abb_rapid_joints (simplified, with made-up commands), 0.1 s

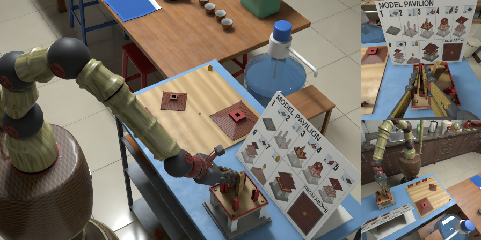R joints 49 10 39 89 -103 -36 -116, 589 -405 162, 72 4 -69, 6 -100 0, 10. Torso joints 167. Camera 22 -1242 1507, 28 62 -73, 91 -42 -1
MoveAbsJ [49.4,10.4,38.8,88.6,-103.1,-36.4,-116.1], v10, fine, tool0;
g_MoveTo 10.0;
Set_torso [167.3];

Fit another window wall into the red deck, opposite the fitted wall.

MoveAbsJ [49.9,8.8,37.8,90.0,-104.8,-37.0,-114.4], v80, fine, tool0;
